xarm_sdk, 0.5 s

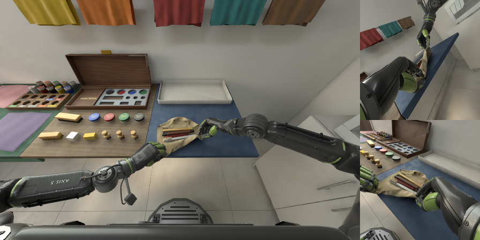R 410 -100 861, -14 49 -86, 92 37 7, 0, tips 16 46 121, 21 58 125, 4 54 124, -12 52 121, -28 55 109. L 334 78 816, 40 -44 -80, -53 60 -60, 1, tips 16 -42 122, 21 -56 124, 4 -59 124, -13 -56 121, -28 -58 109. Base. Head 0 49. Camera 99 0 1325, 66 0 -75, 0 -100 0
right.set_servo_cartesian([410.1, -99.9, 861.3, 175.5, -30.4, 114.3])
right.set_gripper_position(0)
right.move_thumb(16.2, 45.6, 121.5)
right.move_index(20.9, 57.8, 124.6)
right.move_middle(4.0, 54.2, 124.0)
right.move_ring(-12.1, 52.3, 121.1)
right.move_little(-28.0, 54.6, 108.9)
left.set_servo_cartesian([333.8, 78.2, 816.4, -143.3, 0.2, -138.1])
left.set_gripper_position(12)
left.move_thumb(16.1, -41.5, 121.8)
left.move_index(20.5, -56.4, 123.7)
left.move_middle(4.1, -59.5, 124.3)
left.move_ring(-12.7, -56.2, 121.1)
left.move_little(-27.6, -57.9, 109.0)
base.move(0.0, 0.0, 0.0)
head.move(0.1, 48.7)

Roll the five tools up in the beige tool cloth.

right.set_servo_cartesian([410.1, -99.7, 861.3, 175.6, -30.4, 114.3])
right.move_thumb(17.1, 53.6, 118.2)
right.move_index(20.4, 49.9, 121.7)
right.move_middle(4.2, 53.1, 123.2)
right.move_ring(-12.1, 52.2, 121.1)
right.move_little(-27.9, 54.5, 108.9)
left.set_servo_cartesian([336.1, 78.5, 822.1, -144.4, 0.4, -138.2])
left.set_gripper_position(0)
left.move_thumb(16.0, -43.7, 122.0)
left.move_index(20.5, -55.3, 124.1)
left.move_middle(4.1, -58.4, 124.3)
left.move_ring(-12.7, -55.1, 121.1)
left.move_little(-27.6, -56.8, 109.0)
